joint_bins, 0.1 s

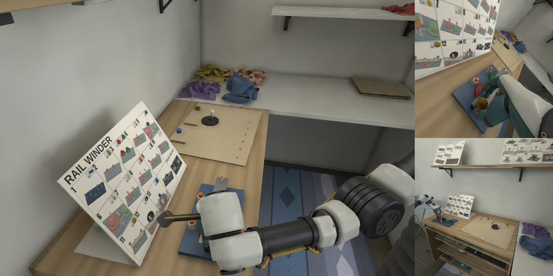R joints 50 -9 47 -43 -101 96, 596 -254 80, 0 0 -100, -10 -100 0, 33, tips 19 23 124, 24 71 125, 6 72 125, -10 41 62, -21 39 58. Torso joints 345. Base. Camera 684 161 642, -18 -82 -54, -98 21 0

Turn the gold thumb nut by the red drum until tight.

128 128 128 128 128 128 111 128 130 128 128 128 128 128 128 128 128 128 128 128 128 128 128 128 128 128
